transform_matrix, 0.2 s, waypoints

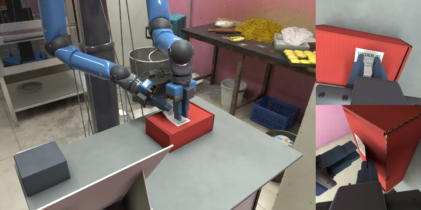R 498 -9 127, 81 42 -42, -45 -1 -89, 0. L 569 -4 133, 7 0 -100, 3 -100 0, 20. Base. Camera 1125 -507 604, -70 51 -50, 59 81 0
right matrix: 0.376 -0.455 0.807 0.498 -0.909 -0.014 0.416 -0.009 -0.178 -0.890 -0.419 0.127; gripper: 0.000
left matrix: 0.998 0.026 0.066 0.569 0.026 -1.000 0.004 -0.004 0.066 -0.002 -0.998 0.133; gripper: 0.020
base: 0.000 0.000 0.000

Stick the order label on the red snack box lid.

right matrix: 0.377 -0.455 0.807 0.499 -0.909 -0.014 0.416 -0.009 -0.178 -0.890 -0.419 0.128
left matrix: 0.998 0.026 0.065 0.569 0.026 -1.000 0.004 -0.004 0.065 -0.002 -0.998 0.118
